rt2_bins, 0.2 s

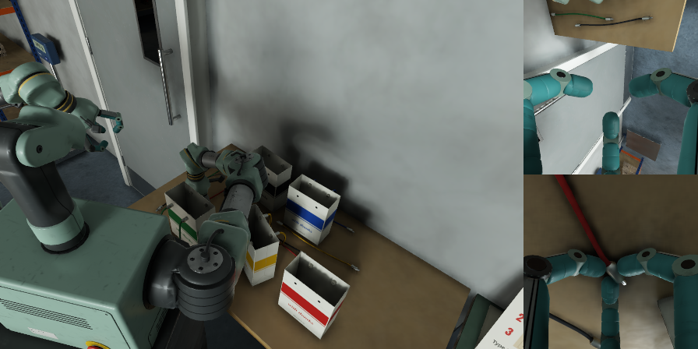R 549 4 860, 0 0 -100, -100 -2 0, 13, tips 0 -14 133, 14 8 133, -12 6 133. L 439 203 1218, 45 -25 -86, -89 -6 -45, 39, tips 0 28 132, 24 -13 132, -24 -14 132. Base. Camera -229 -338 1801, 73 11 -68, 20 -98 6

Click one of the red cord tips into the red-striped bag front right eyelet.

0 128 128 128 128 128 128 255 128 129 126 123 125 125 134 125 126 128 128 128 128 128 128 185 128 128 128 128 128 128 128 128 128 128 128 128
